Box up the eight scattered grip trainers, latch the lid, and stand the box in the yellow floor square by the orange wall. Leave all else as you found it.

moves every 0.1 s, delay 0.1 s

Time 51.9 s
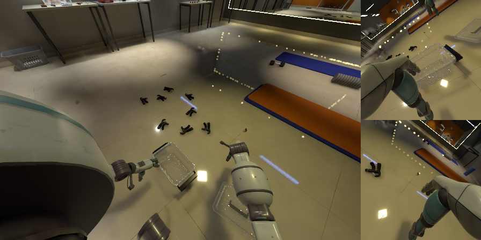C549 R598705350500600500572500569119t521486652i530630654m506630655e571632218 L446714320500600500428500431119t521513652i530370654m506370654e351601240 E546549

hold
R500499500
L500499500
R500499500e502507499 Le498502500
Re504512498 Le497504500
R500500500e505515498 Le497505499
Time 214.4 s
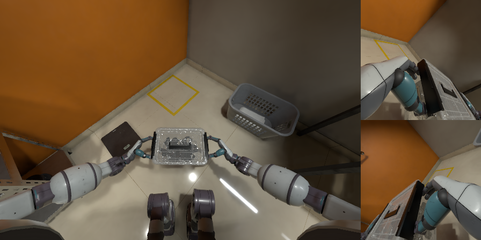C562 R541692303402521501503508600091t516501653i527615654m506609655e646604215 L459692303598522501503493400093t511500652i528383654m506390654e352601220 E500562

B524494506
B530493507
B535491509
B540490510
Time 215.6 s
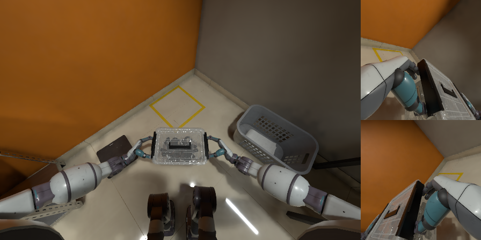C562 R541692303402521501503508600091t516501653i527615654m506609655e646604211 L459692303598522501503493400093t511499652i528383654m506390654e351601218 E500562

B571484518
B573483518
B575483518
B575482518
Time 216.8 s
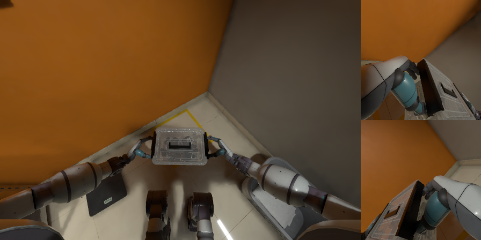C562 R541692303402521501503508600091t516501653i527615654m506609655e646604210 L459692303598522501503493400093t511499652i528383654m506390654e351601217 E500562

B563485516
B560486515
B556487514
B552488513
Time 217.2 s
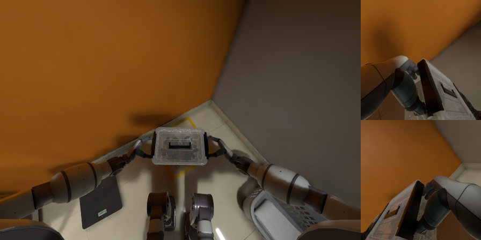C562 R540692303402521501503508600091t516501653i527615654m506609655e646604211 L459692303598522501503493400093t511499652i528383654m506390654e351601218 E500562

B547488512
B543489511
B538491509
B533492508
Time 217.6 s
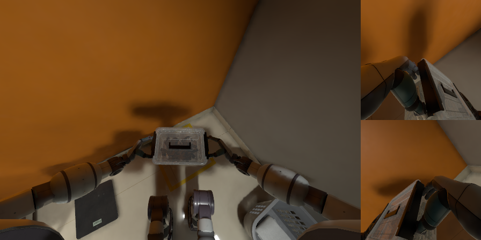C562 R541692303402521501503508600091t516501653i527615654m506609655e646604212 L459692303598522501503493400093t511499652i528383654m506390654e351601218 E500562

B528493507
B522494506
B517496504
B511497502
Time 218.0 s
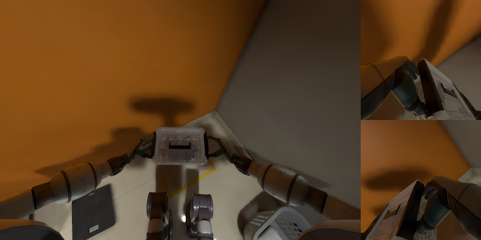C562 R541692303402521501503508600091t516501653i527615654m506609655e646604213 L459692303598522501503492400093t511499652i528383654m506390654e352601219 E500562

B506499501
hold
hold
hold
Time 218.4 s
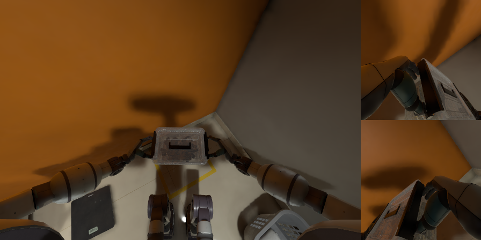C562 R541692303402521501503508600091t516501653i527615654m506609655e646604215 L459692303598522501503493400093t511499652i528383654m506390654e352601220 E500562

hold
hold
R493498500 L507498500
R493502499e498508498 L507502499e502508499
